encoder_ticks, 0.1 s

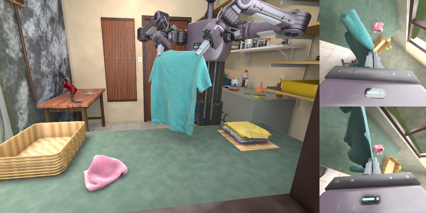R joints 92 40 -78 115 -70 -20 -110, 540 -26 489, 55 35 -75, 82 -11 56, 2. L joints 80 71 -64 119 -66 -6 46, 540 212 489, 56 -35 -75, 82 11 56, 3. Torso joints 936. Base. Camera 1229 599 453, -71 -65 -27, -67 74 0
3099,2508,1161,3353,1255,1824,795,2,2959,2856,1318,3402,1296,1983,2576,3,936,0,0,2048

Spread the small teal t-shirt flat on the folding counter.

3098,2510,1162,3354,1256,1825,794,0,2961,2853,1318,3402,1294,1980,2577,5,936,-3,8,2039
